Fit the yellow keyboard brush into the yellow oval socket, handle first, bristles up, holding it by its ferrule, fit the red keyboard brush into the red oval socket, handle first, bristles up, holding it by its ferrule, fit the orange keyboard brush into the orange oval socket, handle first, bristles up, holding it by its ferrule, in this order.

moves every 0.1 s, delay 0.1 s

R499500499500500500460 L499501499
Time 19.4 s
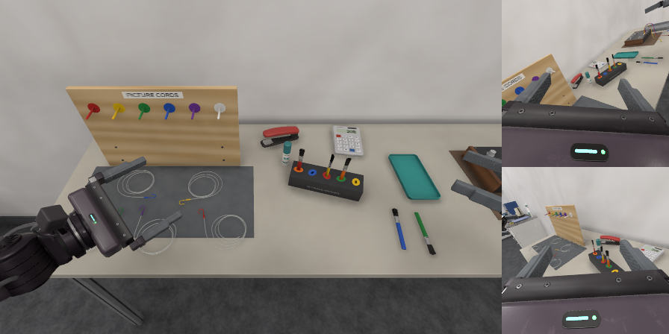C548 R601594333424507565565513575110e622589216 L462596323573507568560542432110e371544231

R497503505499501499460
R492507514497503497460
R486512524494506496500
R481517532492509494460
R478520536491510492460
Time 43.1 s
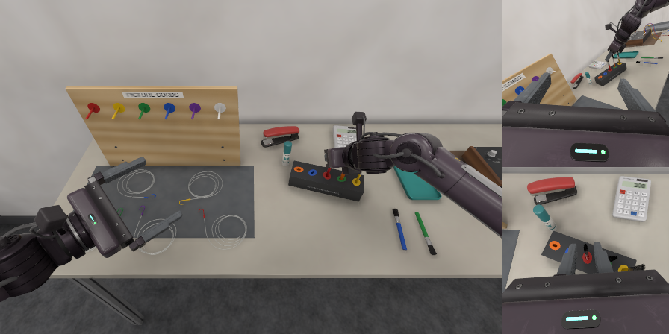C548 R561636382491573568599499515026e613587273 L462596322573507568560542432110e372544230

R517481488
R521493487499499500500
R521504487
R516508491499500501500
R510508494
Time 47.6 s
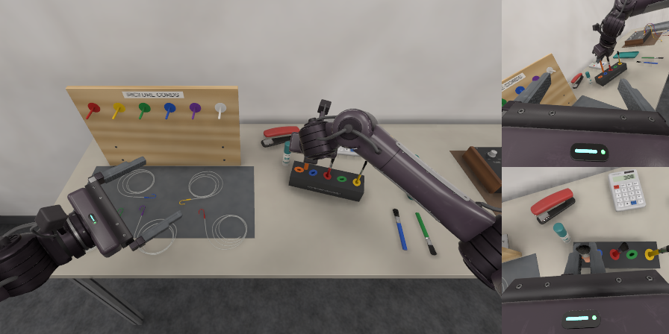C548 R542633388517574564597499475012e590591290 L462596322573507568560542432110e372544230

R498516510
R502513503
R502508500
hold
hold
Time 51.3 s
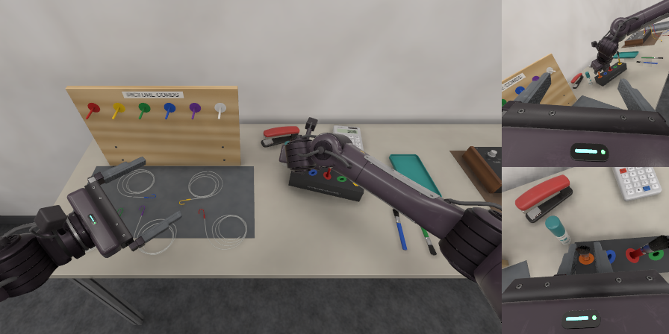C548 R541647390519574565596500472026e588592291 L462596322573507568560542432110e372544230

R499473493
R498469491
R497470486
R495472481499500500500
R494478476
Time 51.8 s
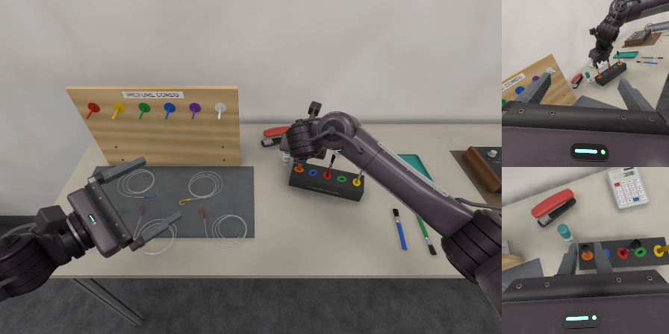C548 R540633386519574565596500472026e588593290 L462596322573507568560542432110e372544230

R493486472e483523490
R494492475500500500500e480527486
R496496481e481524486
R498499488e485516491
R500501494
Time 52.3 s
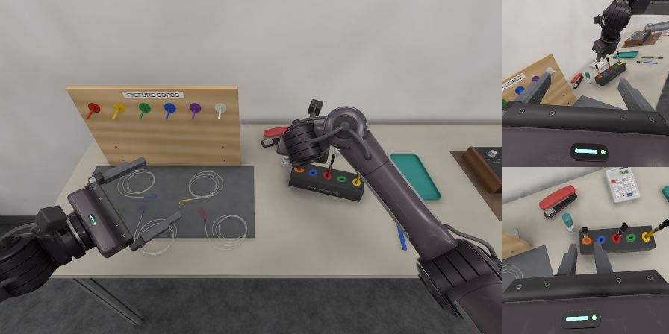C548 R536625373518574565596500473026e580606283 L462596322573507568560542432110e372544231

hold
hold
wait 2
R500501499
R499501499
hold
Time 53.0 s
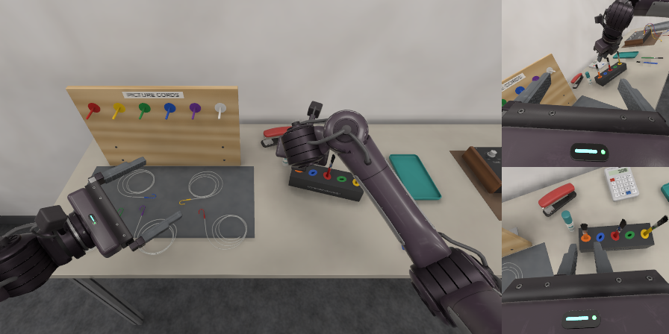C548 R536625372519574564596500473026e579607282 L462596322573507568560542432110e372544231

hold
hold
hold
hold
hold
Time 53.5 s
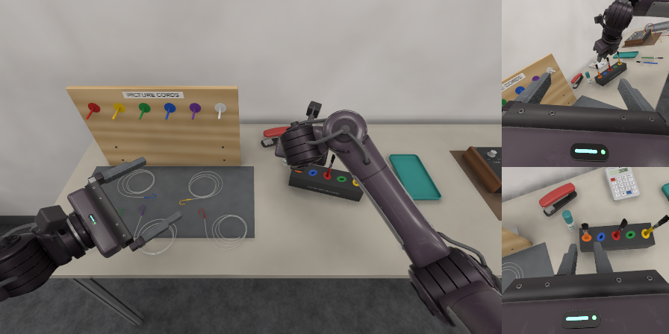C548 R535625372519574564596500473026e579607282 L462596322573507568560542432110e372544230

hold
hold
hold
hold
hold
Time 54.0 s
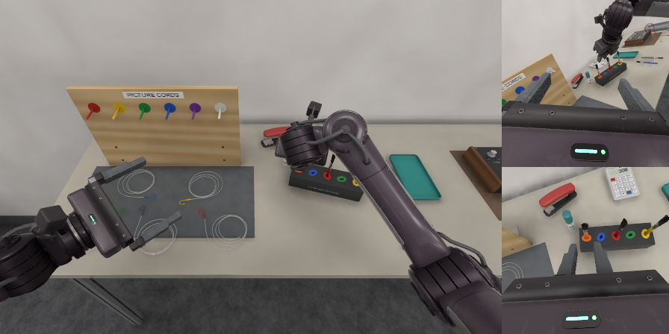C548 R535625372519574564596500473026e579607282 L462596322573507568560542432110e372544230

done
